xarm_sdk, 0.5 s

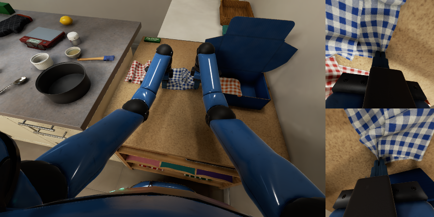R 690 -116 29, 0 0 -100, 98 -20 0, 2. L 684 69 13, 1 0 -100, -100 -7 -1, 2. Base. Head 7 56. Camera 100 8 643, 55 7 -83, 12 -99 0
right.set_servo_cartesian([690.4, -116.0, 29.1, -179.8, 0.3, 78.2])
right.set_gripper_position(20)
left.set_servo_cartesian([684.3, 69.2, 13.3, -179.4, -0.3, -86.3])
left.set_gripper_position(18)
base.move(0.0, 0.0, 0.0)
head.move(6.8, 56.1)

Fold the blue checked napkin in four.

right.set_servo_cartesian([682.8, -117.2, 28.6, -181.2, 0.1, 83.1])
right.set_gripper_position(45)
left.set_servo_cartesian([678.8, 78.7, 16.5, -178.7, 0.1, -87.7])
left.set_gripper_position(0)
base.move(0.0, 0.1, 0.0)
